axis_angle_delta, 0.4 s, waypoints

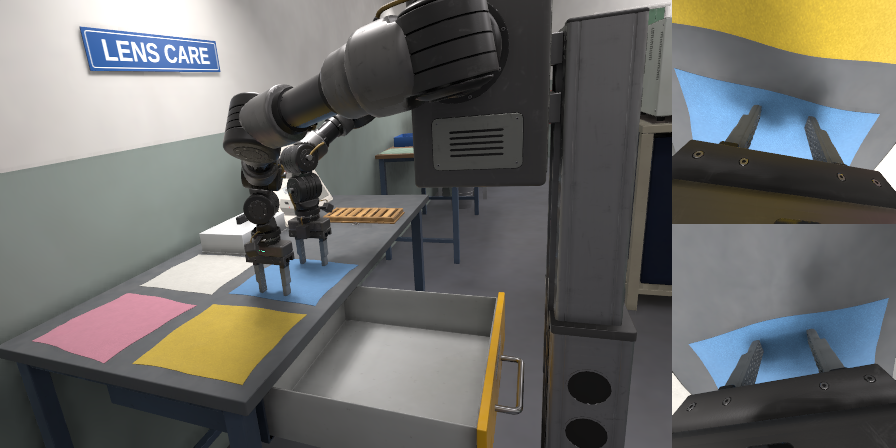R 524 -230 855, 0 0 -100, -100 9 0, 60. L 541 -39 854, 0 0 -100, 100 -8 0, 60. Base. Camera -13 806 1288, 39 -88 -28, -92 -37 -10

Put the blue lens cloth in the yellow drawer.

right position: 0.0 0.0 -0.4; rotation: -0.04 -0.10 0.99 0.5
left position: -0.2 -0.1 -0.4; rotation: -0.88 0.12 0.47 0.1
base: 0.0 0.0 0.0
